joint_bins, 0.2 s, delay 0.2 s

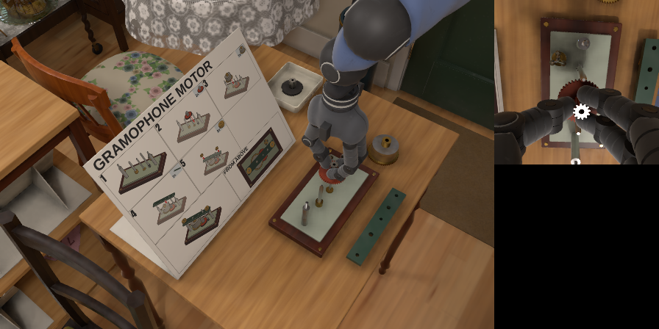R joints 127 26 -114 118 -70 28 -7, 638 -62 117, -3 -1 -100, -99 -11 3, 0, tips 0 -12 177, 15 10 178, -15 10 178. Torso joints 485. Base. Camera 361 431 882, 42 -40 -81, -73 -69 -4

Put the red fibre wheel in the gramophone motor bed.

124 127 124 129 132 122 130 0 128 128 128 128 128 128 128 128 128 127 128 128 128
